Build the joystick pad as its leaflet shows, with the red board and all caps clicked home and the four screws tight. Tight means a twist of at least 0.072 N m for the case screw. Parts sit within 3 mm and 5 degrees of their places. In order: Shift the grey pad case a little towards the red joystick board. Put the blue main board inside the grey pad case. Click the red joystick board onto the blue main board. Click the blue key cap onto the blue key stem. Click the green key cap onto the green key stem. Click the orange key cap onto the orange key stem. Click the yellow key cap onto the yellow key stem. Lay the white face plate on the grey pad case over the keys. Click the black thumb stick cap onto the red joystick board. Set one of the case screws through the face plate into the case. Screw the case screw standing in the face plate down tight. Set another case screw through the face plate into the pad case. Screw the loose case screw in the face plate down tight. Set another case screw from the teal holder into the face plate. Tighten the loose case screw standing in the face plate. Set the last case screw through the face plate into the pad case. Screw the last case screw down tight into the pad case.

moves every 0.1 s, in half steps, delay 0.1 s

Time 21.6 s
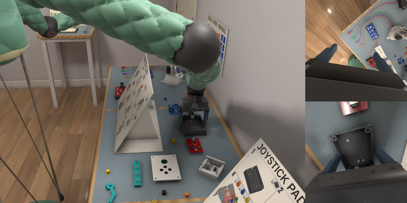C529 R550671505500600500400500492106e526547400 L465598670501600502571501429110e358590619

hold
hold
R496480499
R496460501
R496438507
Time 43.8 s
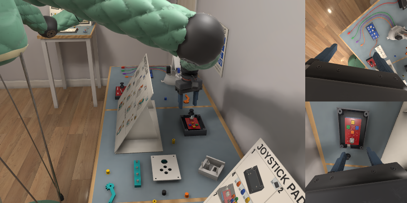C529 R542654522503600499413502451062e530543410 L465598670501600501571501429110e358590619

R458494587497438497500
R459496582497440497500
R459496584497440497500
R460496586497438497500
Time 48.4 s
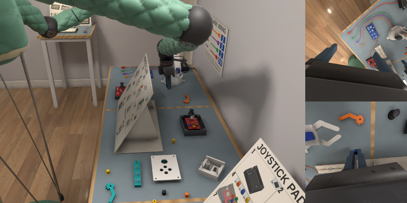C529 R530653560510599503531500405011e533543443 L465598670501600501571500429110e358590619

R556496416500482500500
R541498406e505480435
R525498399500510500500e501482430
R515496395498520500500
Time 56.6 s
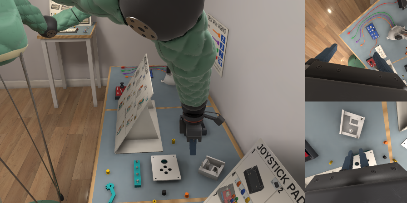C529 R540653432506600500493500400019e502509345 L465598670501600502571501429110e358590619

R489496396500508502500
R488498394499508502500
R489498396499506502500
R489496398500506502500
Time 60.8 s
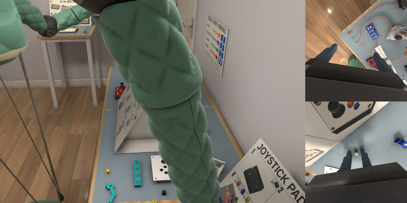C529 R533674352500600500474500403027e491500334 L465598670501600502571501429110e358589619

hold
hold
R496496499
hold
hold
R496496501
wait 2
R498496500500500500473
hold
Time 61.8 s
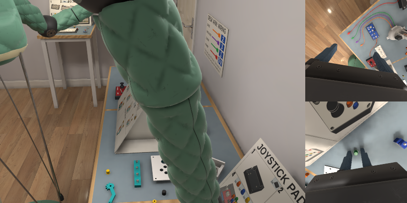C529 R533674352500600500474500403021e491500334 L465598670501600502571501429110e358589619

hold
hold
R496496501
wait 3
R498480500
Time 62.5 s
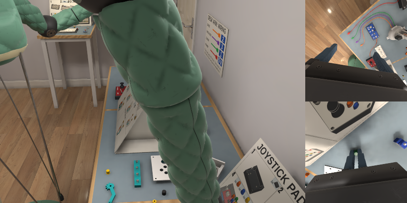C529 R533674352500600500474500403011e491500334 L465598670501600502571501429110e358589619

R496460501
R497434503e462468472
R499416513e450464465
R503420545500498500500
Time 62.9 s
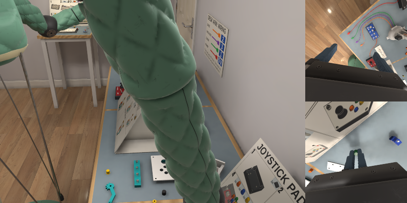C529 R533664352500600500474500403011e481492327 L466598670501600501571501429110e358590619

R507442577500494500500
R511468596500492500500
R514484606500492500500
R514494606500494500500
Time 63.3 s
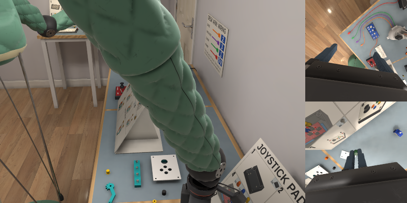C529 R535653370500600500478500402011e482491328 L465598670501600501571500429110e358590619

R511496604500494500500e537538524
R512496606502492500500
R510496607502492500500
R510496607500492500500
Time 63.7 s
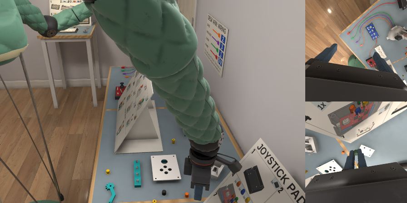C529 R539653393500600500484500401011e490498333 L466598670501600502571501429110e358590619

R512496608500492500500
R513498610500492500500
R513496604500494500500
R514496606501494498500
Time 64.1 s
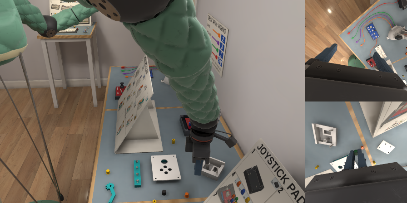C529 R542653417500600500489500401011e500506342 L465598670501600501571501429110e358590619

R512496606501492498500
R510496607500492500500
R512496606500492500500
R512496606500492500500
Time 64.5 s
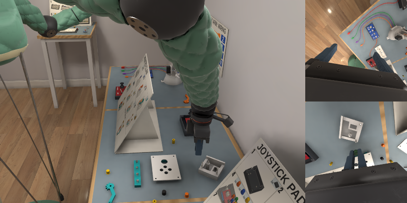C529 R546652444500600500496500400011e509515354 L465598670501600502571501429110e358590619

R512498606500492500500e553542582
R512496606500494498500
R513494610500492498500
R511498602500492500500
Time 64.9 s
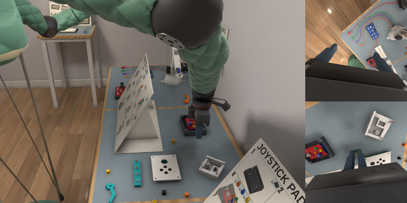C529 R549653468500600500502500400011e519522369 L466598670501600502571501429110e358590619

R512496606502492500500
R512498606502494500500
R511502604500494500500
R510512592500494498500e533532599
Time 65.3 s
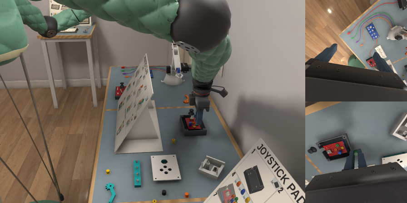C529 R552653488500600500506500400011e526530387 L465598670501600502571501429110e358590619

R509522576500494498500e524534589
R503530545e513532563
R497532513
R498522499
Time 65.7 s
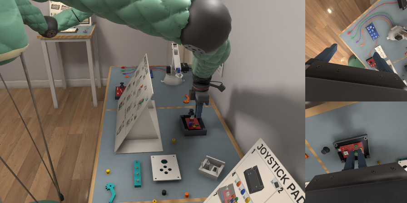C529 R554659502500600499509499400011e529535398 L466598670501600501571501429110e358590619

R497512497
R498504499
hold
hold
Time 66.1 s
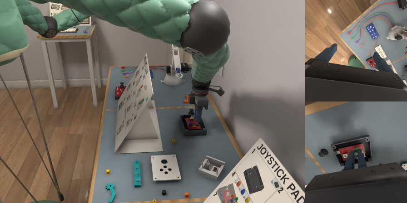C529 R554662502500600500509500400011e529536399 L465598670501600502571501429110e358590619

hold
hold
hold
hold
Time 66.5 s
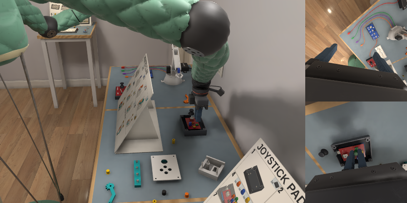C529 R554662502500600500509500400011e529536399 L465598670501600502571501429110e358590619

hold
R496500499
R495506497500502500500
R497510497
R498510499
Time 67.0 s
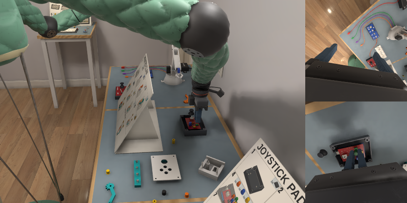C529 R554664501500600500508500400011e529536399 L465598670501600502571501429110e358590619

R496510499
R496508499
R498506500
R498506500
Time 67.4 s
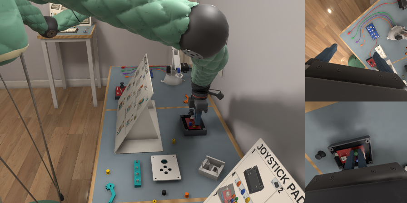C529 R554667501500600500509500400011e529538400 L465598670501600502571501429110e358590619

R498506499
R498506499
R498510499
R498512499
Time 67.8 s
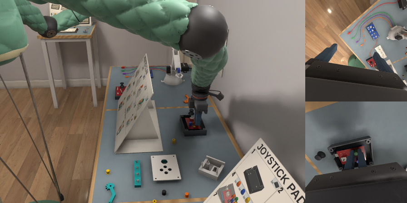C529 R554667501500600500508500400011e529538401 L465598670501600502571501429110e358590619

hold
hold
R496504499
R495496497
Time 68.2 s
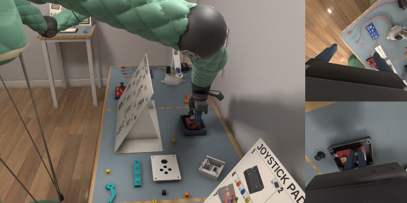C529 R554667501500600500508500400011e529538401 L465598670501600501571501429110e358590619

hold
R498496499
hold
hold
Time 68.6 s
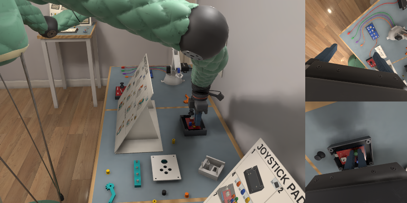C529 R554667501500600500509500400011e529538400 L465598670501600502571501429110e358590619

hold
hold
R498496499
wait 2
R498496499500500500510
R498496499500500500508
hold
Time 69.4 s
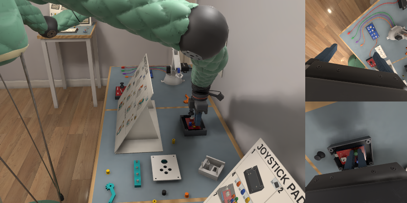C529 R554667501500600500508500400019e529538400 L465598670501600502571501429110e358590619

hold
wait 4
R498480499
R497460495
R493442479500504500500
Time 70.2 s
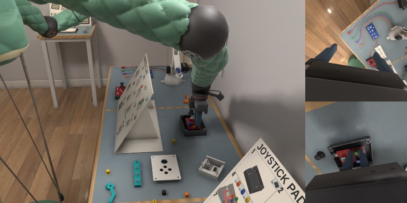C529 R554663501500600500508500400019e529536398 L466598670501600501571501429110e358590619

R486436458500510500500
R480450429500518500500
R477472407500522500500
R474488395500524500500e475472432
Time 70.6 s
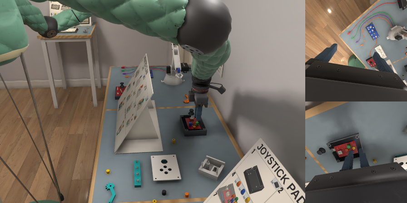C529 R551654489500600500498500400019e524529382 L465598670501600502571500429110e358590619

R474494395500524500500e474472438
R474496395500526500500
R473500391500526500500
R474498395500524500500
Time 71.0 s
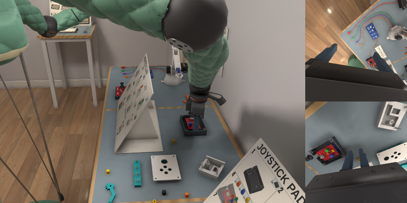C529 R546653465500600500479500402019e516521365 L465598670501600501571501429110e358590619

R474496393498524500500
R475496397500524500500
R474498393500526500500
R474496395500526502500
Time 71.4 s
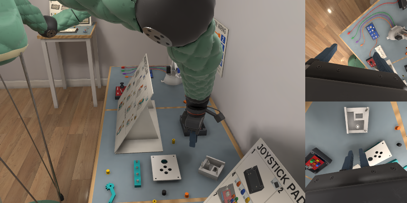C529 R541653442501600500461500408019e507513351 L465598670501600501571500429110e358590619

R474498393500526500500
R474502395500524500500
R476508401500522500500
R479522415500520500500
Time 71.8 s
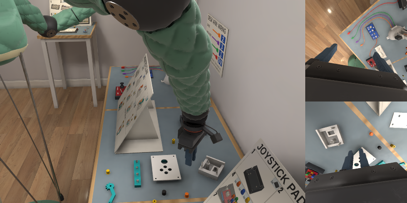C529 R535654419500600500445500417019e498504340 L465598670501600502571501429110e358590619

R482536434500516500500
R489542464
R495538489498502500500
R498526500
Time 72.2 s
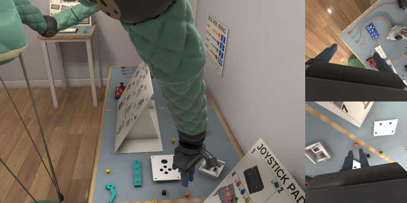C529 R533664407500600500437500422019e499505341 L465598670501600502571501429110e358590619

R497512503
R496502501
hold
hold
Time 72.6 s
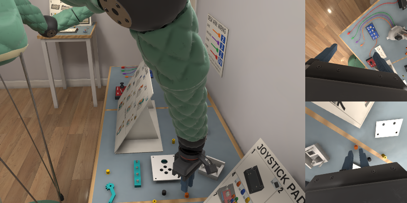C529 R533666407500600500437500422019e499507342 L466598670501600502571501429110e358590619

hold
hold
hold
R498498500
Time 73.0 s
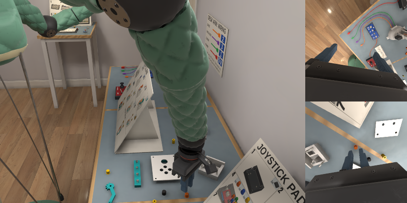C529 R533666407500600500437500422019e499507342 L465598670501600502571501429110e358590619

hold
hold
hold
R496510501500500500508
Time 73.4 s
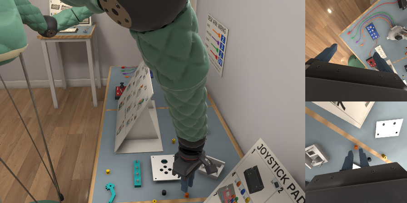C529 R533666407500600500437500422019e500507342 L465598670501600502571501429110e358590619

R496524501
R496530501
R496528501
R498518500
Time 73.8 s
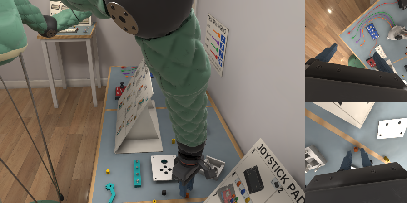C529 R533673407500600500437500422027e502511345 L466598670501600502571501429110e358590619

R498508499
hold
hold
hold
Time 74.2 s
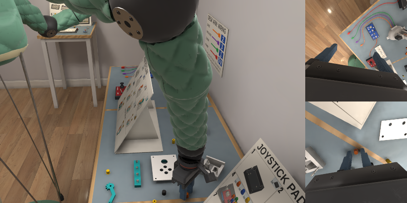C529 R533674407500600500437500422027e503511346 L465598670501600502571501429110e358590619

R496498501
hold
hold
hold
hold
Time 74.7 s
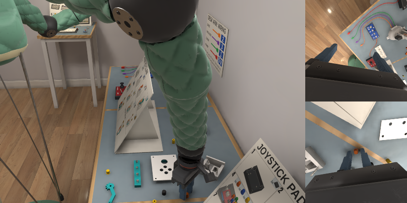C529 R533674407500600500437500422027e503512346 L465598670501600502571501429110e358590619

hold
hold
R496496499
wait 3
R498496500500500500473
hold
hold
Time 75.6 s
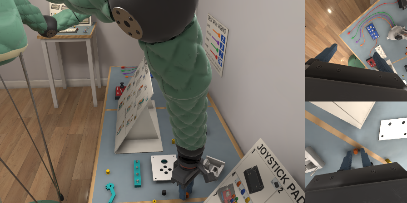C529 R532674407500600500437500422014e503512346 L465598670501600502571501429110e358590619

hold
hold
hold
R496482499
R496462501
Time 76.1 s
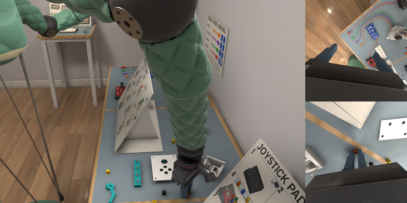C529 R532671407500600500437499422011e502511345 L466598670501600502571501429110e358590619

R499436502
R500418510501502498500e472470470 Le512496499
R503422538502510500500
R510432574500518500500
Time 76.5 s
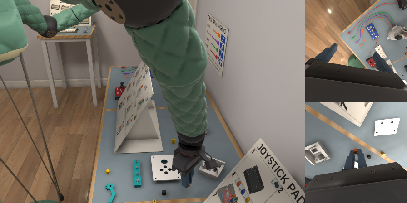C529 R533658411500600501435501424011e497504339 L465598670501600502571501430110e358590619

R513458594498522500500
R515482603500524500500
R518492605500524500500
R515496603500524500500
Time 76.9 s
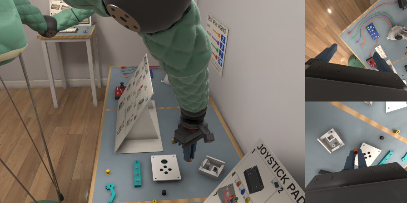C529 R537653433500600500422500437011e504510347 L466598670501600501571501429110e358590619

R513496602502524500500
R513494602501524498500
R515494603500524498500
R515496603500524500500e552542584
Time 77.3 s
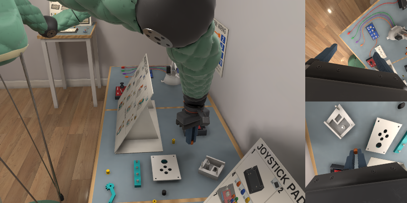C529 R541652458500600500411500455011e513519359 L465598670501600502571501429110e358590619

R516498605500524500500
R518496605500524498500
R513496604500524500500
R514496599502524500500
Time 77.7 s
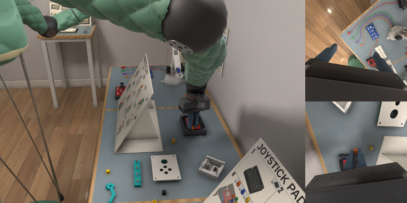C529 R545653479500600500405500470011e522526376 L466598670501600501571501429110e358590619

R515498603501524498500
R514504599500522498500e532538595
R511512588500520500500e528538596
R510524572500518500500e521536583
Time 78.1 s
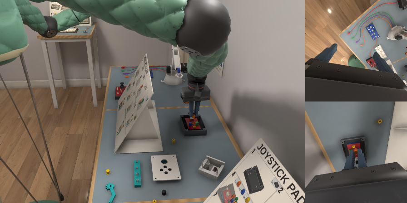C529 R549654500500600500401500487011e528533393 L465598670501600502571501429110e358590619

R504532540
R499532513501502498500
R498520499
R498510499
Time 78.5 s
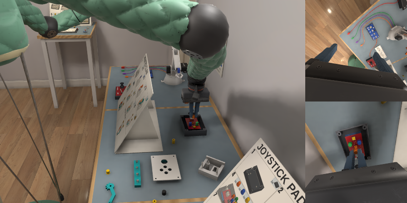C529 R550661506500600500400500491011e529538399 L466598670501600502571501429110e358590619

hold
hold
hold
hold
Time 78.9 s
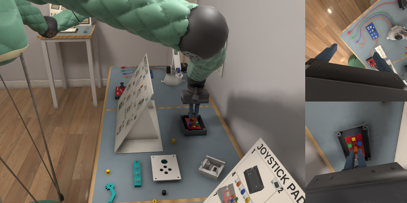C529 R550662506500600500400500491011e529538400 L465598670501600502571501430110e358590619

hold
hold
hold
hold
hold
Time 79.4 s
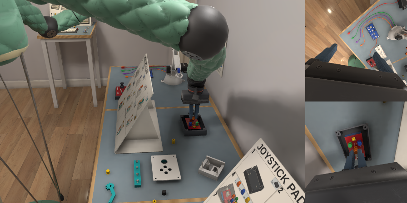C529 R550662506500600500400500491011e529538400 L465598670501600502571501429110e358590619

hold
R498504499
R498510499
R498510499
R498510499
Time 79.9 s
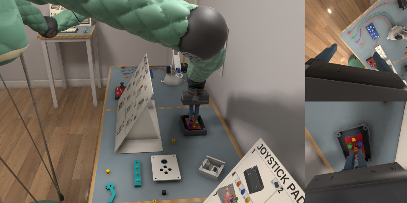C529 R550664506500600500400500491011e529539401 L465598670501600502571501429110e358590619

R496510499
R496508499
R498506499
R498504500
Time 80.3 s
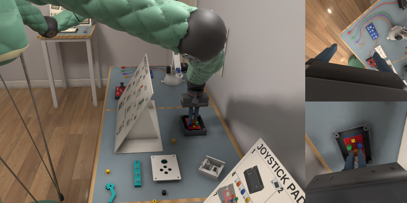C529 R549666505500600500400500491011e529540401 L465598670501600502571501429110e358590619

R498508500
R498512500
R498516499
R498520499
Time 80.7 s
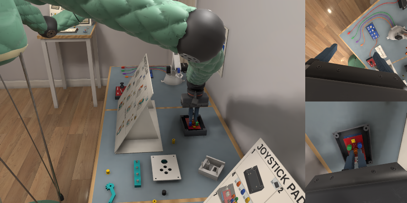C529 R549666505501600500400501491011e529540402 L465598670501600502571500429110e358590619

hold
R498514500
R498508500
R498500500500500500500
